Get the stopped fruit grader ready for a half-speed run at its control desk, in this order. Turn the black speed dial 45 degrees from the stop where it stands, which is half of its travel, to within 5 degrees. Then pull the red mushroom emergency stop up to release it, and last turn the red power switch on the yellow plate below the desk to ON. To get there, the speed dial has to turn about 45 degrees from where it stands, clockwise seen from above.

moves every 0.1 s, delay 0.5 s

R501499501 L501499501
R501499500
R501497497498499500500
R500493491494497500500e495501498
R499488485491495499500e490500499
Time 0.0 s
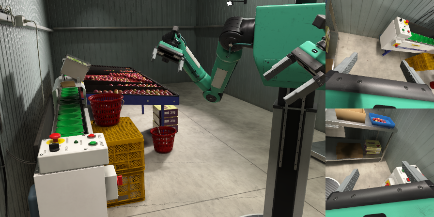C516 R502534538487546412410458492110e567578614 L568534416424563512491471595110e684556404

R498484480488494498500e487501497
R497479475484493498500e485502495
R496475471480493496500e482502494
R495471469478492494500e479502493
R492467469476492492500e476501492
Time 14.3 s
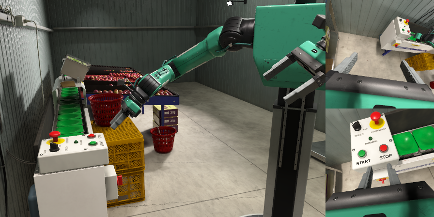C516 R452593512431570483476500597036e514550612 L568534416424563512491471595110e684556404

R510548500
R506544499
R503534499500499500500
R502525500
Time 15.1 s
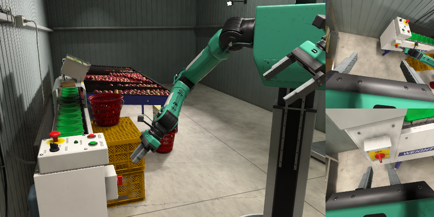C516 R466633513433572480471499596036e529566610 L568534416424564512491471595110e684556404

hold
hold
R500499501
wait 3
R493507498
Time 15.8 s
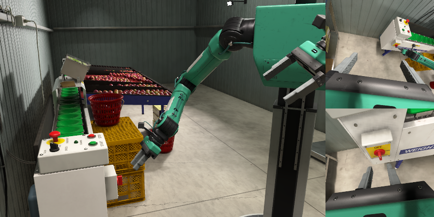C516 R466635513433572480470500596036e529568610 L568534416424563512491471595110e684556404

R484516496
R478523494e495512483
R477525494e496513481
R481521494
R485515496
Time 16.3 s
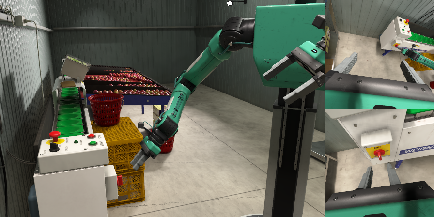C516 R464637513433572480471499596036e529568609 L568534416424563512491471595110e684556404

R491510497
R494506498
hold
hold
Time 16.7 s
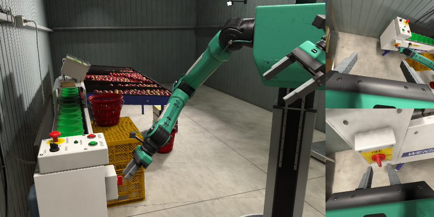C516 R455647510433572480471500596036e527573601 L568534416424563512491471595110e684555404

hold
R501498500499500500464
hold
R501499500500500500500
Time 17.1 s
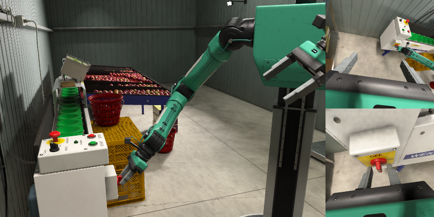C516 R452650510434572480471500596036e526574598 L568534416424563512491471595110e684555404

hold
hold
hold
hold
hold
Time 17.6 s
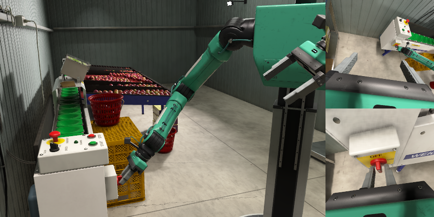C516 R452650510434572479471500596010e526574599 L568534416424563512491471595110e684555404

hold
R501499501495500498500
R501499500490500497500
R501499500485500496500
R501499500482500495500
R501498500481500494500
R501498500481501494500
R501498500480501494500
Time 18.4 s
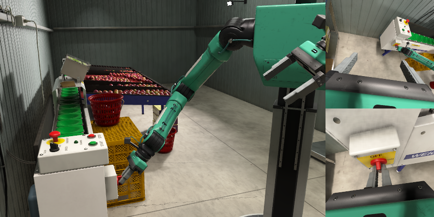C516 R452650509435572476470505595010e526574600 L568534416424563512491471595110e684555404

R501498500480501494500
R501498500481501495500
R501497500481501495500
R501497500481501495500
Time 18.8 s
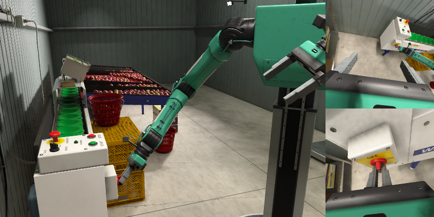C516 R452650509441569458472531591010e529572605 L568534416424563512491471595110e684555404

R501497500481501494500
R501497500481501494500
R501497500481501495500
R501497500481501495500
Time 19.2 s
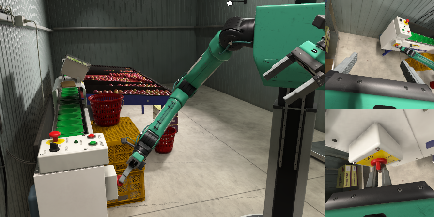C516 R452650509446559440476558578010e530571607 L568534416424563512491471595110e684555404

R501497500481501495500e496505491
R501496500480501494500
R501496500481501494500
R501496500481501495500
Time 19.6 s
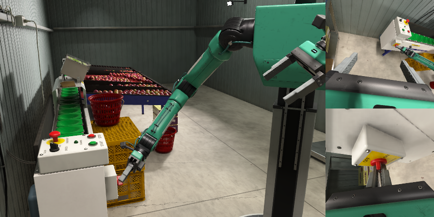C516 R453650508452542423483582555010e530571606 L568534416424564512491471595110e684555404

R501496500481501495500
R500496500483501495500
R500496500486501496500
R500496500489501497500
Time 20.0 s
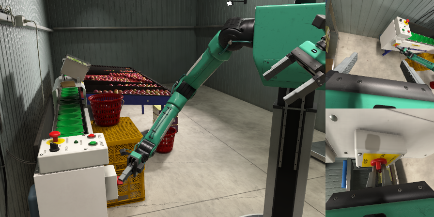C516 R453649508454525415490594533010e529573602 L568534416424564512491471595110e684555404

R501496500492501498500
hold
R501496500498501500500
hold
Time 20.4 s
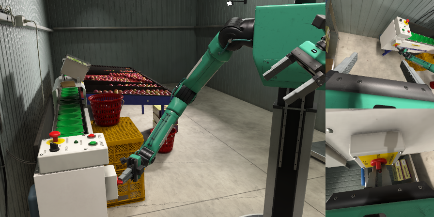C516 R453649508456505410499600506010e529578595 L568534416424564512491471595110e684555404

hold
R501496500498501500530
R502496501
R503497501
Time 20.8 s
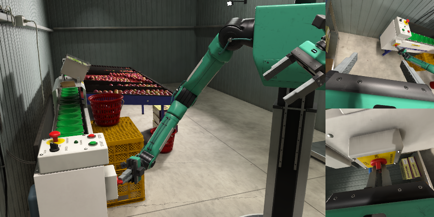C516 R453649508456501410500600501010e529580594 L568534416424564512491471595110e684555404

R505501503499501499540
R509500509499501500540
R516499517
R524499525
R528499530
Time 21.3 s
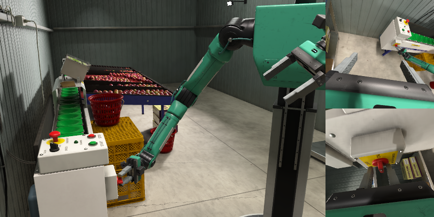C516 R453648508455499411500600499040e529580594 L568534416424563512491471595110e684555404

R528499531
R527499530
R523499524
R518500519
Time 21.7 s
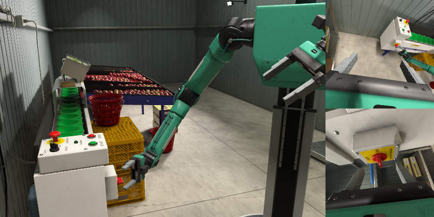C516 R459648514454499411500600498080e534579599 L568534416424563512491471595110e684555404

R510499510
hold
hold
hold
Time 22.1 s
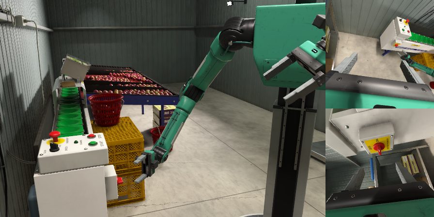C516 R470648527454499411500600499080e541575608 L568534416424563512491471595110e684555404

hold
hold
hold
hold
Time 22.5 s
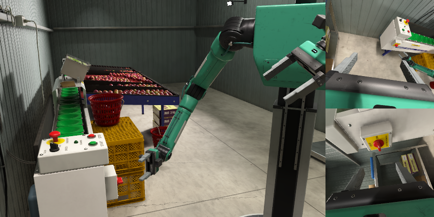C516 R472649529455499411500600498080e543575610 L568534416424563512491471595110e684555404

hold
hold
hold
hold
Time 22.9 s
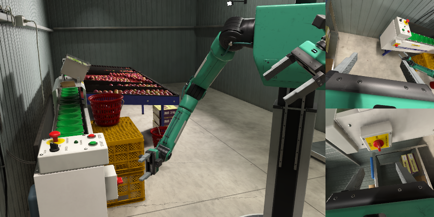C516 R472648529455499411500600498080e543575610 L568534416424563512491471595110e684555404

hold
hold
hold
hold
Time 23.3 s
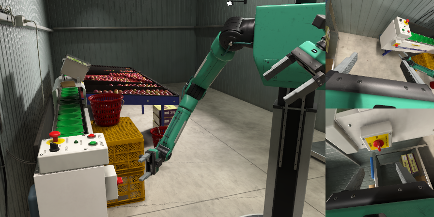C516 R472649529455499411500600498080e543575610 L568534416424563512491471595110e684555404

done
